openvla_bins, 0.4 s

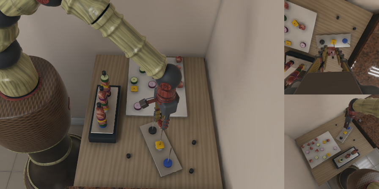R 79 106 1066, -1 58 81, 36 76 -54, 29. Base. Camera 1138, 1 -58 -81

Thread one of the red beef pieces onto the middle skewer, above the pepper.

130 137 125 128 128 128 52 128 128 128
